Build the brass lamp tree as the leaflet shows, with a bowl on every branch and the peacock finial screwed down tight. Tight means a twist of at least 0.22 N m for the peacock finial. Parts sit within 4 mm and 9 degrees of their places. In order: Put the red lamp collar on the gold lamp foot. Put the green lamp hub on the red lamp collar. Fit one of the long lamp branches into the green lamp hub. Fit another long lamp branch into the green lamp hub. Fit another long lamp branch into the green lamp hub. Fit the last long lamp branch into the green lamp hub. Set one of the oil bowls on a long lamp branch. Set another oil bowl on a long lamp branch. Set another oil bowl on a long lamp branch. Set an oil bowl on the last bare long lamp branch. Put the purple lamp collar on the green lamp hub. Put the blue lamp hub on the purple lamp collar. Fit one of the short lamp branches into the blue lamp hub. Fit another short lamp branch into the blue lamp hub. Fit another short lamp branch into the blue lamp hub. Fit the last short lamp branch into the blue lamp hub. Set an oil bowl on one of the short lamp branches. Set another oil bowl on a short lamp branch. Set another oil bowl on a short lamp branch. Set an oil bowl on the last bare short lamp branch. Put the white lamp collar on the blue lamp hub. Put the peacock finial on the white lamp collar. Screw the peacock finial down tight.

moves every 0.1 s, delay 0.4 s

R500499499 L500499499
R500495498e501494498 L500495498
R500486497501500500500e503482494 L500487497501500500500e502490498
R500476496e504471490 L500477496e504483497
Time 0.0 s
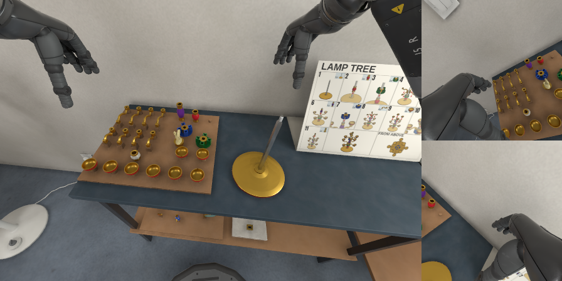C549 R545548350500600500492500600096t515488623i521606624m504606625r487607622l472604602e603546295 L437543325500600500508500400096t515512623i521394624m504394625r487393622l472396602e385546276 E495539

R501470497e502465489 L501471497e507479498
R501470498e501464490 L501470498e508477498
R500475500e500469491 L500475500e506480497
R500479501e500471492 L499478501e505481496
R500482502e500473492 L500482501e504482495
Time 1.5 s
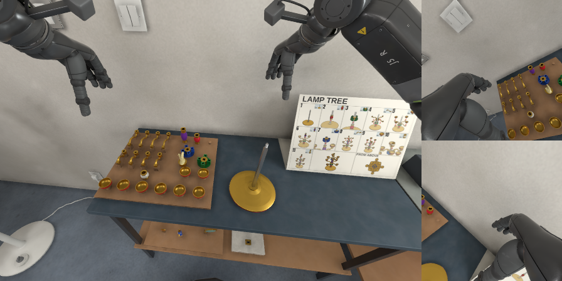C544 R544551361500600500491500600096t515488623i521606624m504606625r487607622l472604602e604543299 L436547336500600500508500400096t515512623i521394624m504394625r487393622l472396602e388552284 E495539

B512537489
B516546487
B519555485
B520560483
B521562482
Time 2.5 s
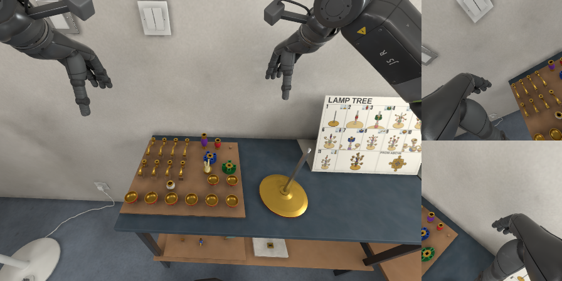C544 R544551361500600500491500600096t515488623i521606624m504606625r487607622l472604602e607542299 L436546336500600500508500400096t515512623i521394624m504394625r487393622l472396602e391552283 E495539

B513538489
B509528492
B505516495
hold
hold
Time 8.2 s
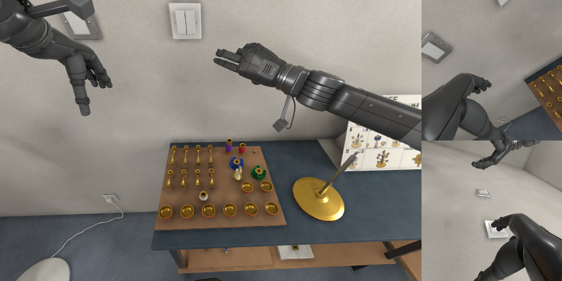C544 R518547373465532588417445487096t515488623i523606624m506606625r490540566l479539560e616551288 L436546336500600500508500400096t515512623i521394624m504394625r487393622l472396602e388552284 E495539

R519539484458521519500e507493491
R518535483461521517500e506494492
R516531481465520514500e505494493
R514527481469518512500e502494495
R512524481473517510500e503496495
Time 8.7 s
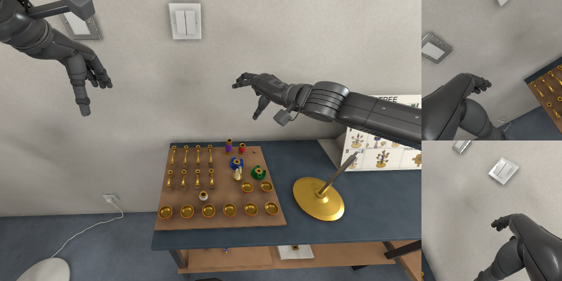C544 R528572369464581547453441566096t515488623i523606624m506606625r490540566l479539560e620548284 L436546336500600500508500400096t515512623i521394624m504394625r487393622l472396602e388552284 E495539

R509519483477514508500e503497496
R508518485481512505500e501498498
R506511489486510504500
R505507490490507502500
R503505493494504501500
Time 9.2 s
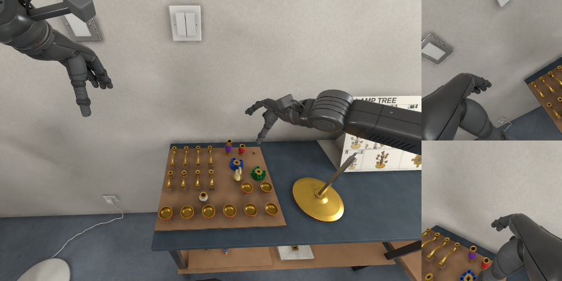C544 R535587359454588513490481598096t515488623i523606624m506606625r490540566l479539560e622545280 L436547336500600500508500400096t515512623i521394624m504394625r487393622l472396602e388552285 E495539

hold
hold
hold
hold
hold
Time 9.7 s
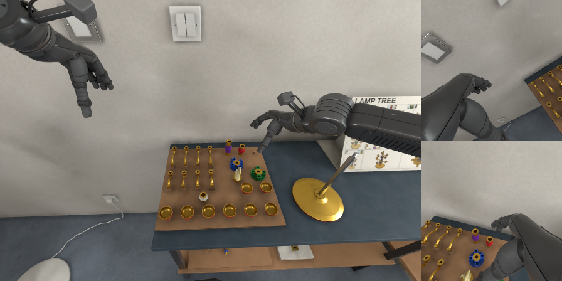C544 R538593354450587502504500600096t515488623i523606624m506606625r490540566l479539560e623546279 L436547337500600500508500400096t515512623i521394624m504394625r487393622l472396602e388552285 E495539

R499497498
hold
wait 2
R501504504500502500500t500503501i500494501m500497500
R502511510500505500500t500508501i500489501m500492500
R504520518500511500500t500512501i500486500m500488500
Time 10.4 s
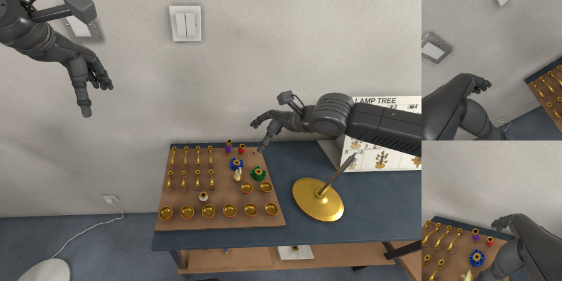C544 R537592354450587502503500600096t515488623i523606624m506606625r490540566l479539560e623546279 L436547337500600500508500400096t515512623i521394624m504394625r487393622l472396602e388552285 E495539

R505527524500518500500t500512500i501488500m500488500
R506533530501524500500t500511500i501488500m500488500
R506536532501527500500t500512500i500487500m500488500e480515526
R504536529501522500500t500514500i500488500m500488500e480515524
R501532523501514500500t500512500i500495500m500488500e481515520
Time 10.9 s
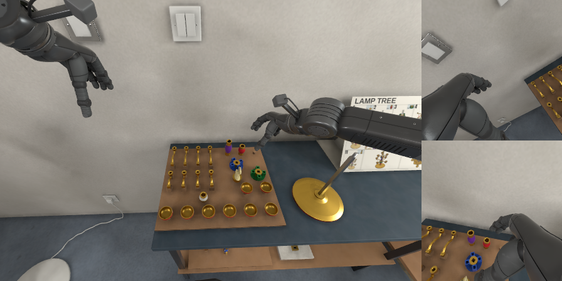C544 R539598359451587506513500599080t515498624i523591625m506596625r490540566l479539560e621547282 L436547337500600500508500400096t515512623i521394624m504394625r487393622l472396602e388552285 E495539

R499524514501507500500t500503500i500497500m500495500e486512513
R498518506t500502500m500496500
R498510501t500502500i500498500
Rt501514498i499493499m500492498r500500498l500500498
Rt500501500i500499500m501499500r500500501l500500499
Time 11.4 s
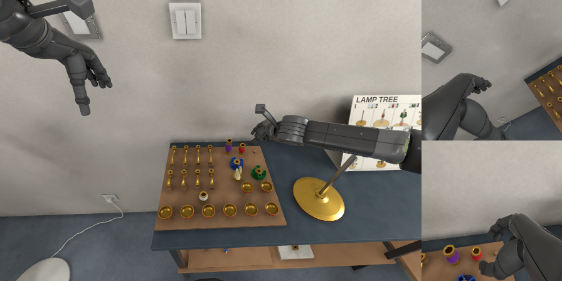C544 R541614373455586523545500589044t515517624i524576625m506577625r490540566l479539560e613554292 L436546336500600500508500400096t515512623i521394624m504394625r487393622l472396602e388552284 E495539

R500499499t500498500i500502500r500500501
Rt499495501l501500501
R498501500
R494504502 Le499497499
R489509505 L499498498499500500500e497493497
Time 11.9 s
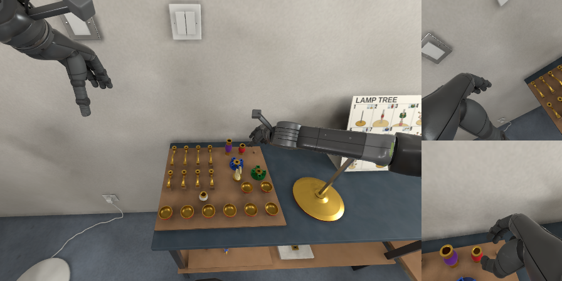C544 R540618375456586523546500589034t516522624i523572625m506572625r490540566l478539559e610556294 L436547336500600500508500400096t515512623i521394624m504394625r487393622l472396602e388552284 E495539

R485513507 L498498497e495492495
R487516507 L498498496498500500500e496492496
R491518504 L498498495497500500500e496492496
R496517501t500507500i500496500m500495500 L497496495497500499500e497491496
R500513500 L497496495497500499500e497492496
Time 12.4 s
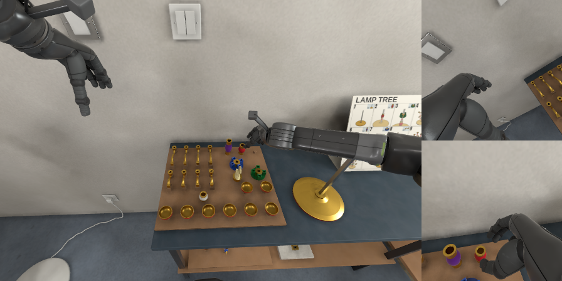C544 R537621376456586523546500589040t515519625i524574625m507574625r490540566l479539560e608557296 L436546336500600499508499400096t515512623i521394624m504394625r487393622l472396602e387551284 E495539

R500507499t500506500i500496500m500495500 L497496494496500500500e497491496
R500504499t500505500i500496500m500495500 L497497494496500500500e498491497
Rt500505500i500496500m500495500 L497496494496500500500e498492497
R500499499t500505500i500496500m500495500 L497497494495500499500e497493496
Rt500505500i500496500m499500500 L496495494495500499500e498490496
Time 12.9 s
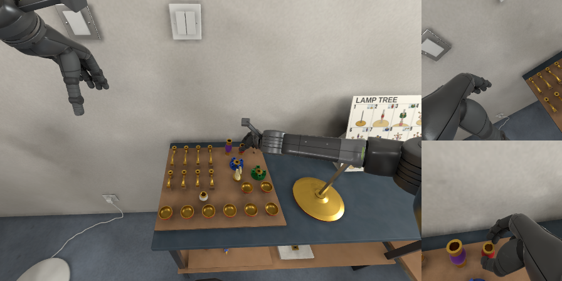C544 R534629378456587523546500589030t515525625i524571625m507569625r490540566l479539560e604562299 L434545334501600494508494401096t515512623i521394624m504394625r487393622l472396602e385547281 E495539

Rt500500499i500496500 L496496494495500500500e498490496
Rt500502499i500501500m500498499 L497496494496500500500e497491495
Rt501510497i499497499m500494498r500500499l500500499 L497497494496500500500e498492496
Rt502517495i499494498m500491497r500500497l500500497 L497496494496500499500e498492496
Rt502519495i499492498m500491497 L497496494496500500500e499492497
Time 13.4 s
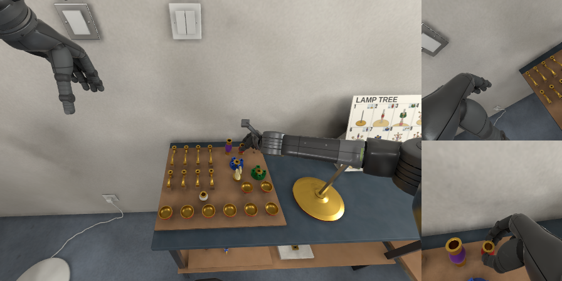C544 R534630378456586523546500589021t515530625i524565625m506566626r490540566l479539560e604563299 L433544331501599486508486401096t515512623i521394624m504394625r487393622l472396602e384542280 E495539

R500496499i499491498r500500497l501500497 L497497495496500500500e499495498
R500490499t501518494i499491497m499489496r500500497 L497496495497500500500e498493497
R500484500r500500497l501501498 L497497496497500500500e498494497
R500479499r500500497l500500498e501492500 L498497495498500500500e498492495
R500478499t502518494r500500497l500500498e501489500 L499498496498500500500e498493496
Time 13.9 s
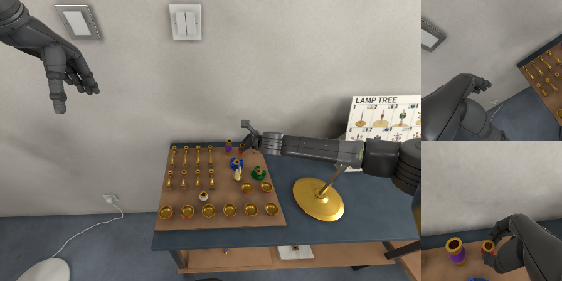C544 R534630378456587523546500589018t515532624i524565625m507565626r490540564l479539557e604563299 L431543329501598479508479403096t515512623i521394624m504394625r487393622l472396602e383538278 E495539

R500478499t502519493i499491497l500500498e503488499 L499499497e499494495
R501481499r500501497l500501498 Le499495497
hold
R500496499
Rm500488495r499501499l500501499
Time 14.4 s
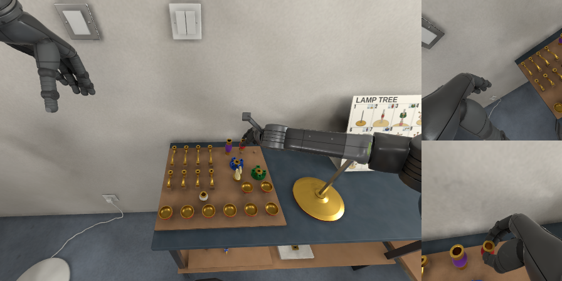C544 R534622378456587524546500589018t515532624i524565625m506565626r491540559l479539553e605559299 L430542327502597475508474404096t515512623i521394624m504394625r487393622l472396602e382535276 E495539

hold
hold
Rt503519494r500502499l500501500
L500498498
L500498497
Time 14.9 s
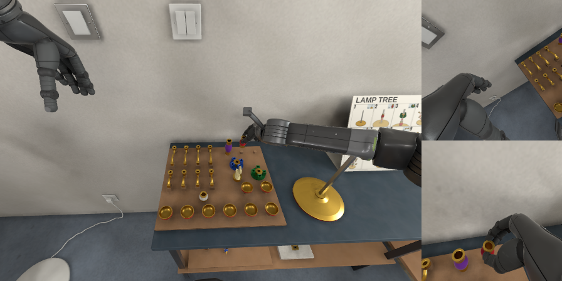C544 R534619378456587523546500589018t515532624i524565625m506565626r490542557l479541551e605557298 L430542327502597474508474404096t515512623i521394624m504394625r487393622l472396602e382534275 E495539

hold
hold
hold
R502492498
R504485496
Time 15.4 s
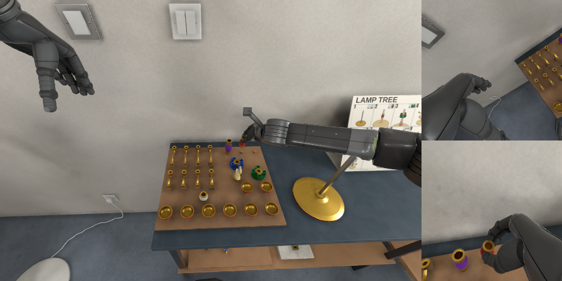C544 R534619378456587523546500589018t515532624i524565625m506565626r490543556l478542551e605556298 L430542327502597474508474404096t515512623i521394624m504394625r487393622l472396602e382534274 E495539

R512478490500497500500
R520476483500492500500 L501498498
R530471477500487500500
R535468472500482500500
R538467470500479499500e535482455
R538467470500476499500e530483455
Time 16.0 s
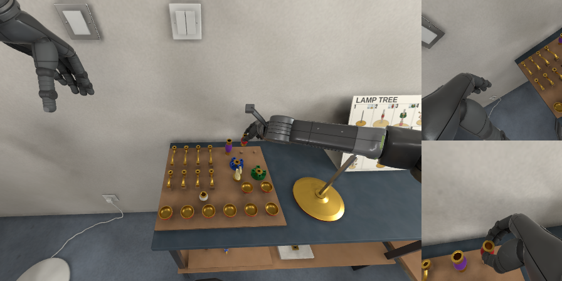C544 R536614376456587523545500589018t516532624i524565625m506565626r490543556l478542551e608554296 L430542327502597474508474404096t515512623i521394624m504394625r487393622l472396602e382534274 E495539

R536468472500475500500e525490457
R534468474501474500500
R533470474501474500500
R535468473501472500500
R538465469500469500500
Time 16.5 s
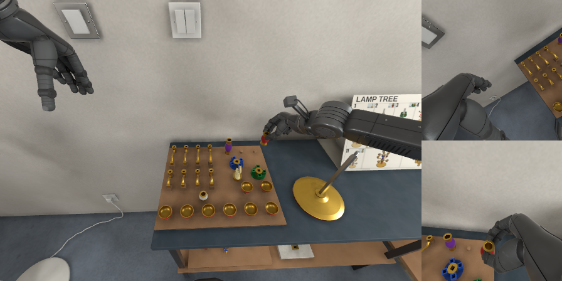C544 R553599363452587509517499599018t516532624i524565625m506565626r490543556l478542551e625546276 L430541326502597474508474404096t515512623i521394624m504394625r487393622l472396602e381533275 E495539

R540461467501467500500
R541459465501467500500 L499499499
R540460466501471500500
R538464468500475500500
R533469472500481500500
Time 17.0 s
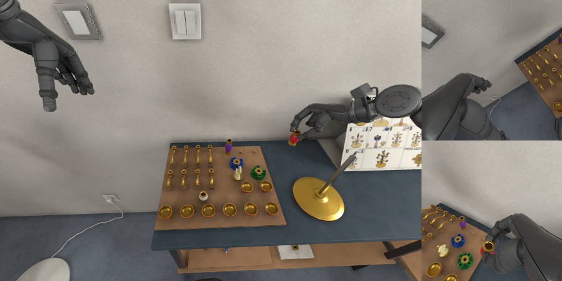C544 R570585350453588488472498596018t516532624i524565625m506565626r490543556l478542551e632547261 L430541327502597474508474404096t515512623i521394624m504394625r487393622l472396602e381533275 E495539

R527474476500485500500
R521484481499490500500
R516494485499494500500
R510504491
R504510495
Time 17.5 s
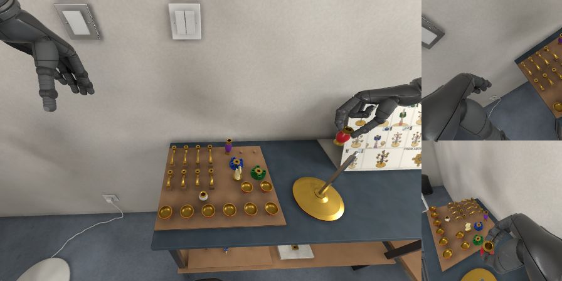C544 R590568334462588471433496574018t516532624i524565625m506565626r490543556l478542551e633547257 L430541327502597474508474404096t515512623i521394624m504394625r487393622l472396602e381533275 E495539

R500509498
hold
R499499499
hold
hold
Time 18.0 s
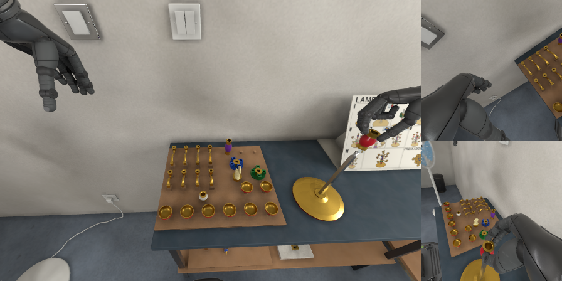C544 R597566327465588468427496568018t516532624i524565625m506565626r490543556l478542551e634547255 L430541327502597474508474404096t515512623i521394624m504394625r487393622l472396602e381533275 E495539

R499502500501500500500
R498505500t501519494m499488494
R498506500501500501500
R498505499
R499506499
R499507499
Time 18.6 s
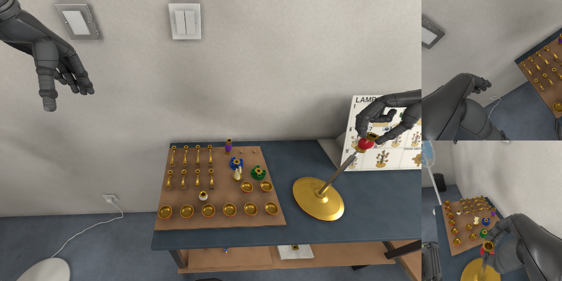C544 R597568327465588468427496568018t516532624i524565625m506565626r490543556l478542551e634548255 L430541327502597474508474404096t515512623i521394624m504394625r487393622l472396602e381533275 E495539

R499508499
R499509499
R499509499
R499507499
R499504499
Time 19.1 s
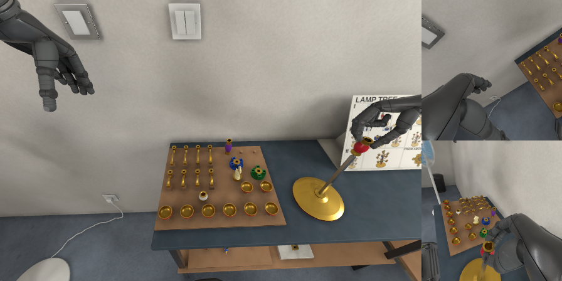C544 R597572328464588468427494568018t515531624i524564625m506564625r490543556l478542551e634549254 L430541327502597474508474404096t515512623i521394624m504394625r487393622l472396602e381533275 E495539

hold
hold
hold
R499504500
R499511500
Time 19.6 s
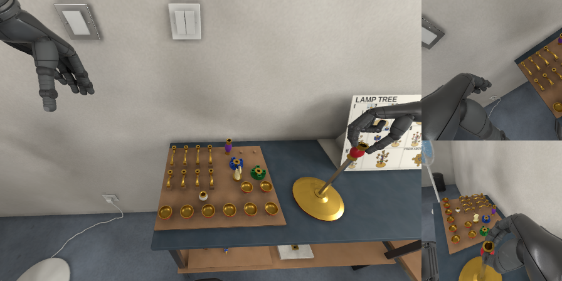C544 R597576328464588468427494568018t515531624i524564625m506564625r490543556l478542551e634549253 L430541327502597474508474404096t515512623i521394624m504394625r487393622l472396602e381533275 E495539

R499519499
R499524499
R499531499
R499535499
R499538499
R499539499
